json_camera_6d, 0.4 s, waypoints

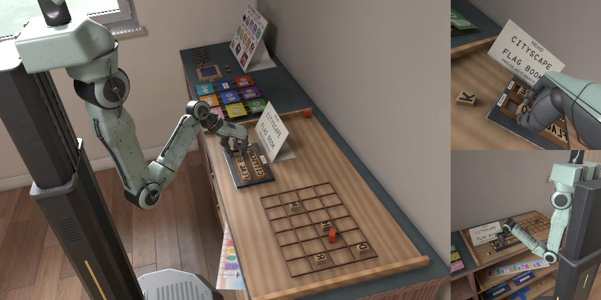R 47 9 1547, 12 80 59, 98 -19 6, 11, tips 20 35 148, 21 76 150, 8 54 76, -13 51 67. Base. Camera 1802, -12 -80 -58
{"arm": {"position": [0.047, 0.009, 1.547], "rotation": [-0.157, -0.569, 0.808, 0.981, -0.186, 0.060], "gripper": 0.011, "thumb": [0.020, 0.035, 0.148], "index": [0.021, 0.076, 0.150], "middle": [0.008, 0.054, 0.076], "ring": [-0.013, 0.051, 0.067]}, "base": [0.000, 0.000, 0.000]}

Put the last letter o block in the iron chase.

{"arm": {"position": [0.048, 0.011, 1.547], "rotation": [-0.159, -0.569, 0.807, 0.980, -0.187, 0.061], "gripper": 0.000, "thumb": [0.021, 0.041, 0.147], "index": [0.022, 0.070, 0.149], "middle": [0.008, 0.053, 0.076], "ring": [-0.013, 0.050, 0.068]}, "base": [0.000, 0.000, 0.000]}
